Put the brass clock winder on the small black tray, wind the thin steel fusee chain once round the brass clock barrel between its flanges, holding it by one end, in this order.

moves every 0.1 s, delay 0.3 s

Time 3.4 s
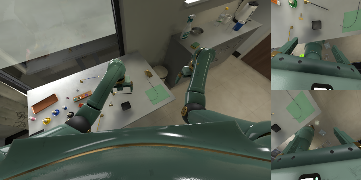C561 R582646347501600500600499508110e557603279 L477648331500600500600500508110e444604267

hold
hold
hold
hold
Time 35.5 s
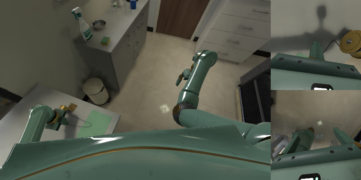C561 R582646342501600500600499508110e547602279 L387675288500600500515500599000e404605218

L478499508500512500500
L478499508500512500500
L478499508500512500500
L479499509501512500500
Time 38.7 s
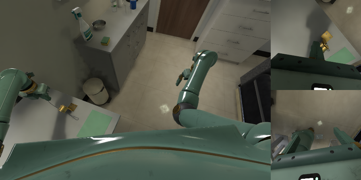C561 R582646342501600500600499508110e547602280 L368646318499600500599501512000e385590247

L512467496500515500500
L520465492499515499500
L528464488499515499500
L535469485500514500500e487485490
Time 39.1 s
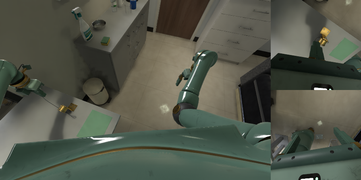C561 R582646342501600500600499508110e547602279 L370633318499600501599501489000e381585246

L541477482500513499500e490488491
L545489481499514499500e495495493
L547501480499514499500e501503495
L547513481499513499500e508512495
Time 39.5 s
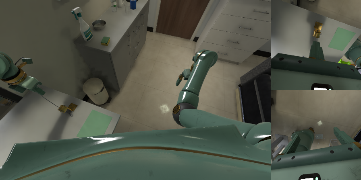C561 R582646342501600500600499508110e547602280 L383618313499600501595501467000e374579242

L546521481499512499500e513519495
L545524482500512499500e517523495
L544525482500512499500e519524494
L541526483500511499500e522525494
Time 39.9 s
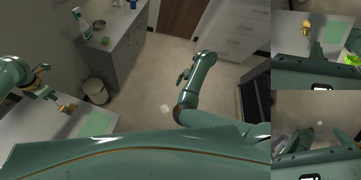C561 R582646342501600500600499508110e547602280 L403620304499600500586501449000e374580239

L538527484500509500500e524525493
L535528486500507500500e526524491
L531529487500505499500e526522489
L527531489500503499500e525520487
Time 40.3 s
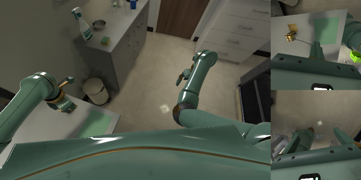C561 R582645342501600500600499508110e547602279 L421632297500600500576500435000e383590237

L523531490500502500500e524516488
L521530491e521513489
L519531492e518511490
L515532493e515508491
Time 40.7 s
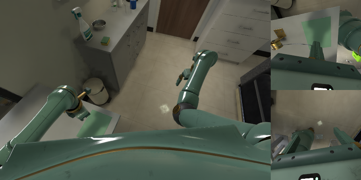C561 R582645342501600500600499508110e547602280 L434645292500600500571500430000e394600232

L511533495
L505535497
L498535500
L495533502
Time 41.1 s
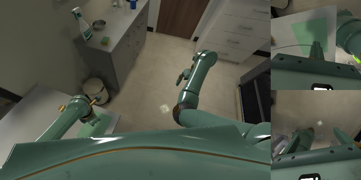C561 R582646342501600500600499508110e547602280 L441659289500600500571500430000e402605228

L495530502
L495524502
L495517501
L497509500
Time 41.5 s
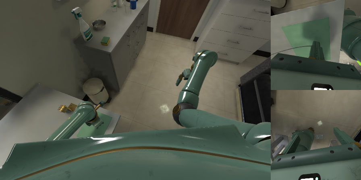C561 R582646342501600500600499508110e547602279 L441675289500600500571500430000e405606228

hold
hold
hold
hold
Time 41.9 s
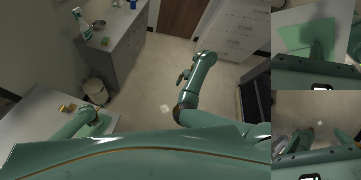C561 R582646342501600500600499508110e547602279 L439681289500600500571500430000e405606229

hold
L500500500500501500526
hold
L500500500500500500500
hold
L500498500500500500503
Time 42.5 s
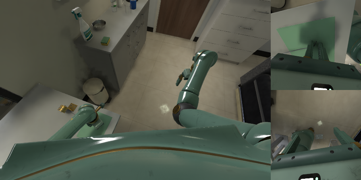C561 R582646342501600500600499508110e547602280 L439681289500600500571500429026e405606229

L501490500
L501482499500500500506
L504475496
L509471493500500500510
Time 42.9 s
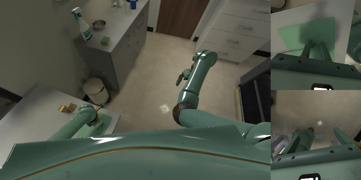C561 R582646342501600500600499508110e547602279 L439680289500600500571500429029e405606229

L516471489
L522473484500500500510
L526476481
L526479481499499500505
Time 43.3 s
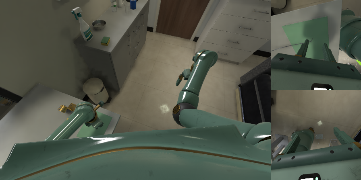C561 R582646342501600500600499508110e547602280 L442669287500600501571500429045e404606227

L521484484
L515489489500500500500
L507495494
hold
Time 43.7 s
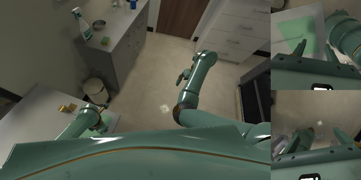C561 R582646342501600500600499508110e547602280 L452659280500600500571500430060e408607222

L501500500
hold
hold
hold
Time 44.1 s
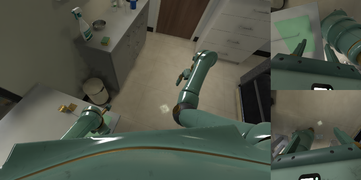C561 R582646342501600500600499508110e547602280 L455657277500600500571500430060e410608221

hold
hold
hold
hold
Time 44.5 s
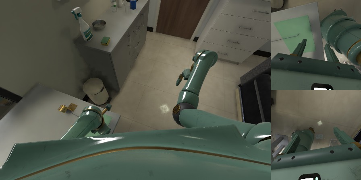C561 R582646342501600500600499508110e547602280 L455657278500600500571500430060e410608221

hold
hold
hold
hold
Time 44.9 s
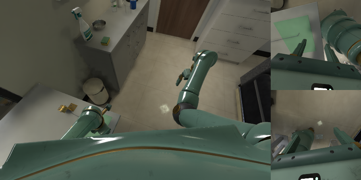C561 R582646342501600500600499508110e547602280 L455657278500600500571500430060e410608221

done
